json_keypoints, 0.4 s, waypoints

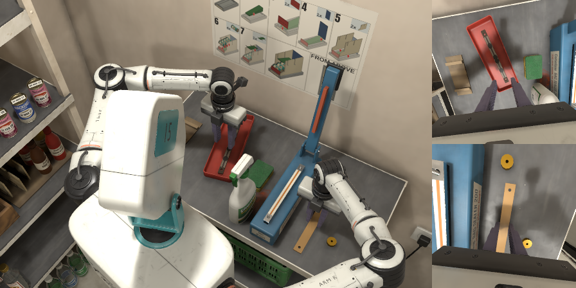R 503 -144 13, 0 0 -100, 16 -99 0, 25. L 485 202 129, 0 0 -100, 16 -99 0, 40. Camera -146 -395 1253, 43 43 -79, 67 -74 -4
{"right": {"points": [504.0, -143.6, 132.7, 499.9, -121.4, 12.7, 506.9, -165.6, 12.7]}, "left": {"points": [485.2, 202.4, 249.1, 489.4, 172.5, 129.2, 479.9, 231.6, 129.1]}}

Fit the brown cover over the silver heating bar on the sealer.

{"right": {"points": [502.9, -134.2, 197.6, 501.1, -124.2, 77.6, 504.2, -144.0, 77.6]}, "left": {"points": [485.4, 202.3, 249.9, 489.6, 172.4, 130.0, 480.2, 231.5, 129.9]}}
